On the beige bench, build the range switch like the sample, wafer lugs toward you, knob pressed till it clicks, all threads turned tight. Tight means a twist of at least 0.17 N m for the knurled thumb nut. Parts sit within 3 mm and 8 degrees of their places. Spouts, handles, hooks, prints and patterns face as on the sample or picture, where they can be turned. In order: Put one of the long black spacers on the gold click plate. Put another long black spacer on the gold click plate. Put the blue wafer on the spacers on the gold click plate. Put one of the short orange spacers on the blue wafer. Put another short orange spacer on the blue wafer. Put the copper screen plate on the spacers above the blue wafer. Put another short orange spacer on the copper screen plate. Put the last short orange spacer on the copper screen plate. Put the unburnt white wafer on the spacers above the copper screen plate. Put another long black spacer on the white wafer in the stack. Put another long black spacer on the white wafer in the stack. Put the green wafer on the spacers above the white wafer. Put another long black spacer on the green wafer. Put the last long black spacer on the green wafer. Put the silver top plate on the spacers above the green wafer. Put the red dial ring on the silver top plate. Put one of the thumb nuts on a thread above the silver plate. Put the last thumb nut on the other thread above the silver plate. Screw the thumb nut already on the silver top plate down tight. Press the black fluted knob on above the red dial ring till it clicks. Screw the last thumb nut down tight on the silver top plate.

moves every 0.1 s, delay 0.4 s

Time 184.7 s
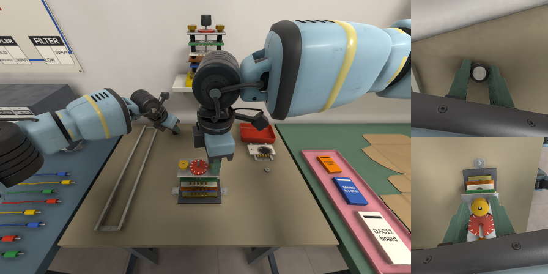C543 R505575307500600500516500401031e579511291 L465606378525587544587500451026e407549293 E500543

R500500500500446500500
R500500500499445500500
R500500501499445500500
R500500501500446500500
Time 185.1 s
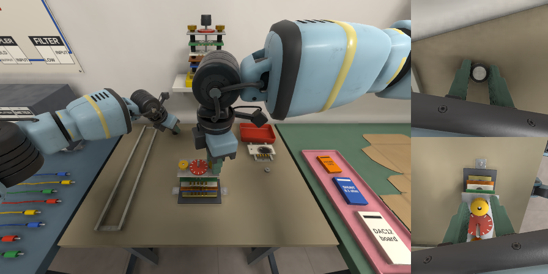C543 R505575307500600500546500411031e579512291 L465606378525587544587500451026e407549293 E500543

R500500500500445500500e501507502
R500500500500445499500
R499500500500445500500
R500501500499445500500
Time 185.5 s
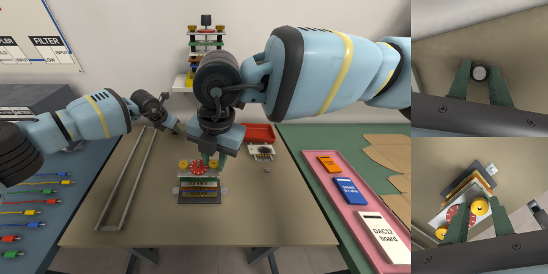C543 R505575307500600500593500462031e580517293 L465606378525587544587500451026e407549293 E500543

R500501500499445500500
R500500501500446500500
R500500500500446500500
R500500500499445500500e499504501
